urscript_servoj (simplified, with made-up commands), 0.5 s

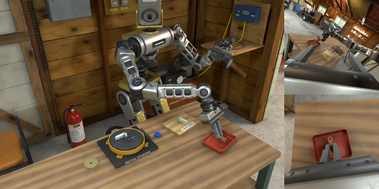R joints 69 32 -65 69 -126 73 34, 643 -231 47, 45 -1 -89, -1 -100 0, 11. L joints 21 32 -3 118 -78 65 -22, 431 108 236, 28 -96 -7, -90 -29 32, 110. Torso joints 408. Base. Camera 1015 -1079 745, -61 62 -49, 73 69 -4
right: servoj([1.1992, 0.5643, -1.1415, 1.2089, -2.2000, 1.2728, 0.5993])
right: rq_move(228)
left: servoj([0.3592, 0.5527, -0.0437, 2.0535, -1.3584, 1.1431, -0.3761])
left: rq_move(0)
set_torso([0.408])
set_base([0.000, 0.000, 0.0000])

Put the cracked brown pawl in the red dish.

right: servoj([1.1655, 0.5566, -1.1526, 1.1888, -2.2173, 1.2271, 0.6021])
right: rq_move(237)
